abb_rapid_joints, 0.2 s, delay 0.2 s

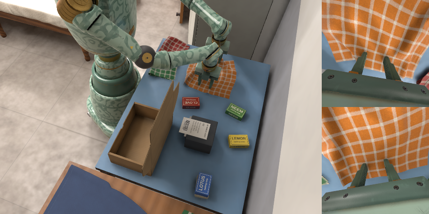R joints 57 2 -54 50 73 -104 -17, 551 -71 13, 0 0 -100, 100 -5 0, 44. L joints 57 7 -55 54 75 -104 -19, 553 103 13, 0 -1 -100, -100 -4 0, 44. Torso joints 348. Base. Camera 639 -946 1063, -19 53 -83, 94 34 0
T_ROB_R: MoveAbsJ [57.2,1.8,-54.2,50.1,72.6,-104.2,-17.2], vmax, fine, tool0;
T_ROB_R: g_MoveTo 43.8;
T_ROB_L: MoveAbsJ [56.6,7.1,-54.8,54.3,75.5,-104.3,-19.1], vmax, fine, tool0;
T_ROB_L: g_MoveTo 43.8;
Set_torso [348.3];
Set_base [0.0,0.0,0.0];

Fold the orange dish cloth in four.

T_ROB_R: MoveAbsJ [56.8,2.1,-54.3,50.8,72.4,-104.1,-16.6], vmax, fine, tool0;
T_ROB_R: g_MoveTo 36.9;
T_ROB_L: MoveAbsJ [56.5,6.9,-55.0,54.0,75.2,-103.8,-19.4], vmax, fine, tool0;
T_ROB_L: g_MoveTo 36.8;
Set_base [0.0,0.1,0.0];
